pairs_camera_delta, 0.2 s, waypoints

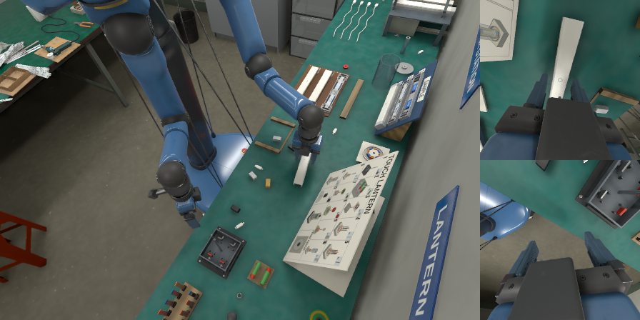R -154 169 922, 13 58 80, 21 78 -59, 94. L 240 -8 1020, 12 54 83, -93 -23 28, 48. Base. Camera 908, -12 -54 -83

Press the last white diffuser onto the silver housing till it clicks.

R: position x=+0 y=+0 z=+0 | L: position x=+1 y=+3 z=+7 | base forward=+0 left=+0 turn_left=+0.0
